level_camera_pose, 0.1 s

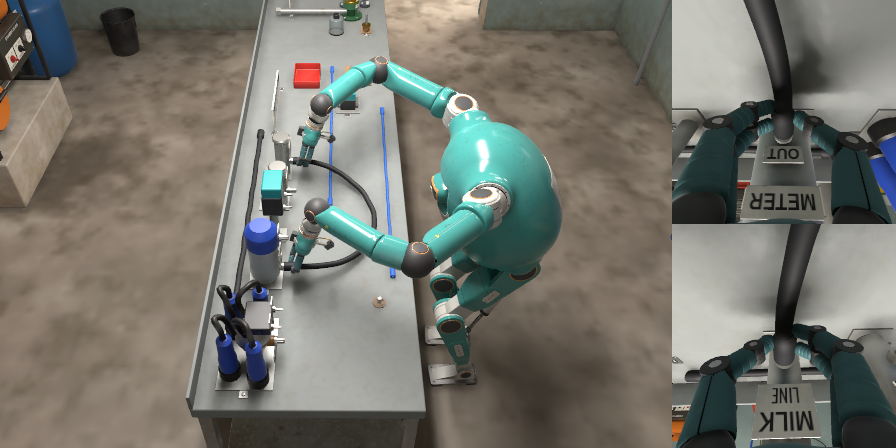R -120 1391 1722, -30 95 -2, 3 -1 -100, 18, tips 0 -18 144, 12 16 147, -12 18 146. L -125 1399 1241, -31 95 2, -6 0 -100, 17, tips 0 17 144, 12 -17 146, -12 -18 146. Base. Camera 2357, 0 70 71, 100 0 0
R470848680470595498503499400018t500500500i500500500m500500500 L469850560469595502494500400017t500500500i500500500m500500500 B500500500

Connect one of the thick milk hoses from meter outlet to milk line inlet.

R471848680470595498504499400030t500491502i500510500m500508501 L470850560470595502493500400030t500510502i500490500m500492501
